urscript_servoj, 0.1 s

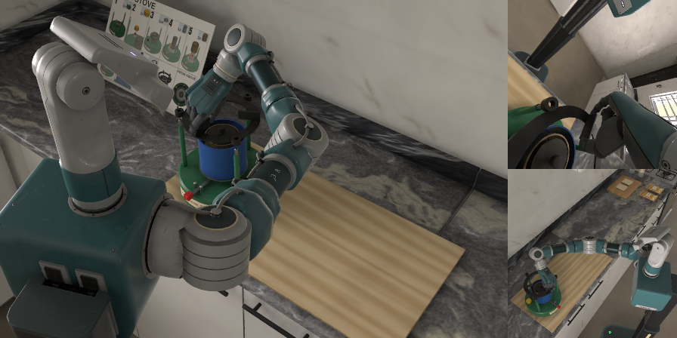R joints 77 11 -65 53 107 -101 -120, 585 46 260, 13 31 -94, -92 38 0, 31, tips 16 15 124, 16 77 125, 6 45 62, -11 42 56, -22 42 51. Torso joints 890. Base. Camera -463 -373 1150, 71 20 -68, 26 -96 0
servoj([1.3390, 0.1969, -1.1389, 0.9183, 1.8731, -1.7651, -2.0950])
rq_move(172)
set_thumb([0.016, 0.015, 0.124])
set_index([0.016, 0.077, 0.125])
set_middle([0.006, 0.045, 0.062])
set_ring([-0.011, 0.042, 0.056])
set_little([-0.022, 0.042, 0.051])
set_torso([0.890])
set_base([0.000, 0.000, 0.0000])

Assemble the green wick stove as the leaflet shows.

servoj([1.3283, 0.2112, -1.1373, 0.9510, 1.8641, -1.7437, -2.0951])
rq_move(213)
set_thumb([0.017, 0.046, 0.116])
set_index([0.019, 0.046, 0.116])
set_ring([-0.010, 0.042, 0.056])
set_little([-0.021, 0.041, 0.051])
